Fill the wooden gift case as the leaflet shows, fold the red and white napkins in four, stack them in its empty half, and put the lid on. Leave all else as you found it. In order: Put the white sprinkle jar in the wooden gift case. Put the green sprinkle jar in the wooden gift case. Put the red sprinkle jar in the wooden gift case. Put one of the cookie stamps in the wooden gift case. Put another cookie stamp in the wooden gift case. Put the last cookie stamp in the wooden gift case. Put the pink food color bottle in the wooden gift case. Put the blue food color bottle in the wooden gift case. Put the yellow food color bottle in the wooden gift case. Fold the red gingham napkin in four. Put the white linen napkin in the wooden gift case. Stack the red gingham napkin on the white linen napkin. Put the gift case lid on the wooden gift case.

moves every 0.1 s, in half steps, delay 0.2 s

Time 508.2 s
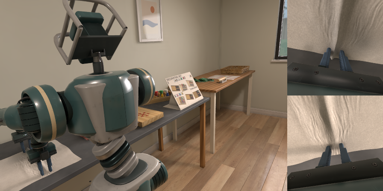C514 R376633440500600500571500571023e424568497 L321634495490599510429500430025e344555420

hold
L499504499500500500500
hold
hold
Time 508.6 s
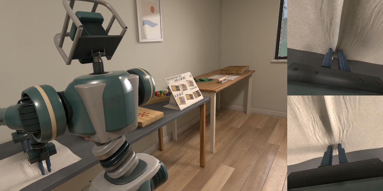C514 R376633440500600500571500571017e424568497 L321634495490599510429500429017e344555420

hold
R500502500500500500493 L500504500500500500492
hold
hold
R500502500500500500497
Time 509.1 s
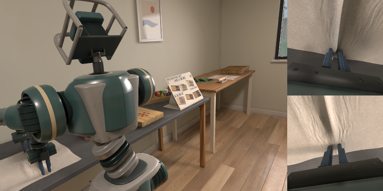C514 R376633440500600500571500571011e424568497 L321634495490599510429500430009e344555420

hold
R500502500500500500506
hold
hold
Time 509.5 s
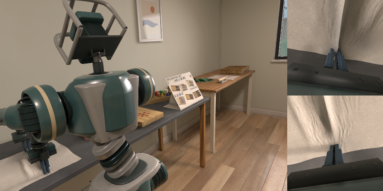C514 R376633440500600500570500571004e424568497 L321634495490599510429500430009e344555420

R500502500500500500495 L500504497500500500495
R500502500500500500495
R500502500500500500495
hold
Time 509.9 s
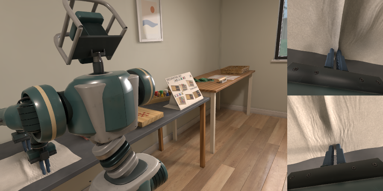C514 R376633439500600500570500571009e424568497 L321634495490599510429500430004e344555420

hold
hold
hold
hold
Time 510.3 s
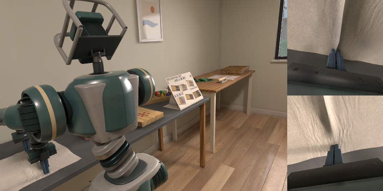C514 R376633439500600500570500571000e424568497 L321634495490599510429500430002e344555420

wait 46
R500500500
R499498499500500500507
R497494500
R497492500500502500521
R499492499
R499494499500500500531
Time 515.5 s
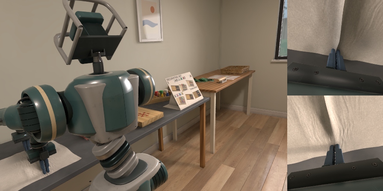C514 R376632439500600500571500571013e423567497 L321634495490599510429500430002e344555420

R497494497
hold
hold
hold
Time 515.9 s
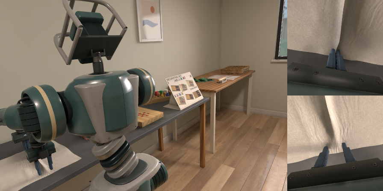C514 R376631439500600500571500571044e423567496 L321634495490599510429500430002e344555420

R499504501
R500506500
R500510500
R500512500
R500512500
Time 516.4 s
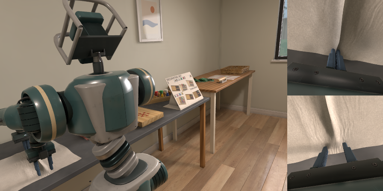C514 R376632439500600500571500571044e423567496 L321634495490599510429500430002e344555420

R500508500
hold
R500506500
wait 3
R500506500500500500495
hold
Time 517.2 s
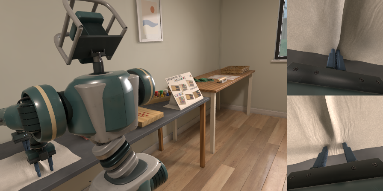C514 R376633439500600500571500571044e423568496 L321634495490599510429500430002e344555420

hold
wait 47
R500504500500500500494
hold
hold
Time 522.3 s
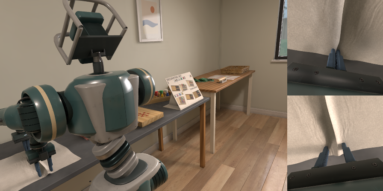C514 R376633439500600500571500571039e423568496 L321634495490599510429500430002e344555420

hold
R499506501500500500494
hold
hold
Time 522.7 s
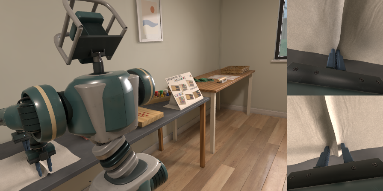C514 R376633439500600500571500571029e423568496 L321634495490599510429500430002e344555420

hold
R501504501500502500495
hold
hold
R499506501
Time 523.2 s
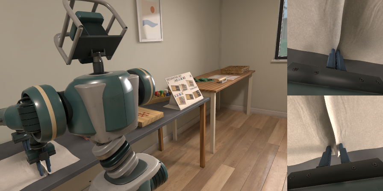C514 R376633439500600500571500571022e423568496 L321634495490599510429500430002e344555420

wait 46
R500504500500500500494
hold
hold
hold
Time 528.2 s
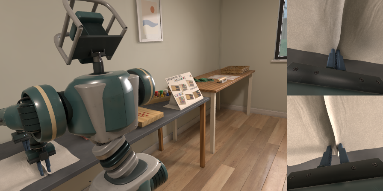C514 R376633439500600500571500571016e423568496 L321634495490599510429500430002e344555420

R500506503500500500495
hold
R500504503500500500497
hold
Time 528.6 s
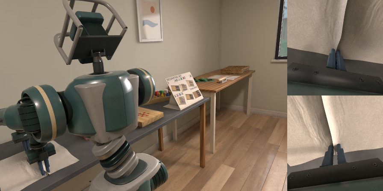C514 R376633439500600500571500571012e423568496 L321634495490599510429500430002e344555420

R499506501500500500503
R499504501500500500497
R500504500500500500497
hold
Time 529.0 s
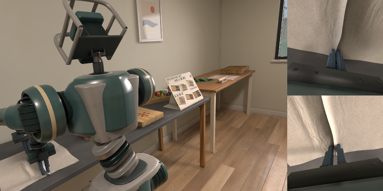C514 R376633439500600500571500571008e423568496 L321634495490599510429500430002e344555420

R500504500500500500497
hold
hold
hold
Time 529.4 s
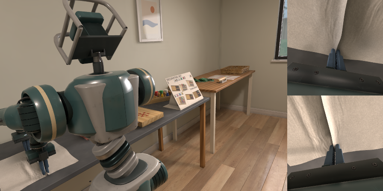C514 R376633439500600500570500571002e423568496 L321634495490599510429500430002e344555420

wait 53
R503492503 L501490501
R507476504 L504476504
R510458507 L508458506
R511448509 L513448507497498500500
R511446509 L511446509e501464504
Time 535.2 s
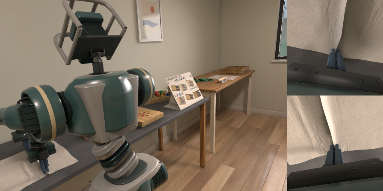C514 R377630439500600500571500571002e423566498 L322630495490599510429500430002e343552419

R513446507501500499500 L511446509
R514446509 L510446507
R514446509 L511448509
R515446510 L514446512
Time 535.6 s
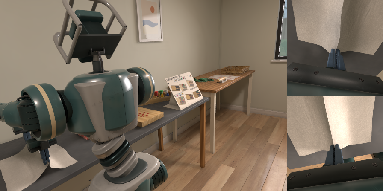C514 R379619441500600500570500571002e424559502 L324619497490599509430499429002e343545420

R518448513 L518448513
R521450516 L521450516500498500500
R525452518 L522452518
R528454520 L525454520
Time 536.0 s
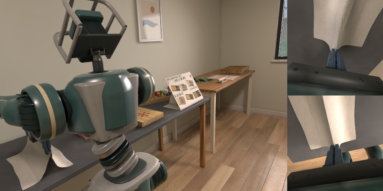C514 R383607444500600500570500571002e425554506 L327608499490599509430499429002e344540421

R531456523 L528456520
R531458523500498500500 L529458522501500501500
R531460523 L529460522501498501500
R531460523 L528460523
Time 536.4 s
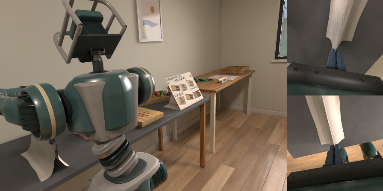C514 R389597448500600500570500571002e428550512 L333598503490599509430499428002e346535424

R532460525e519468529 L529460525
R533462526 L530462526
R535464528e526460530 L535466528503500500500
R537472531 L535472531e522480523
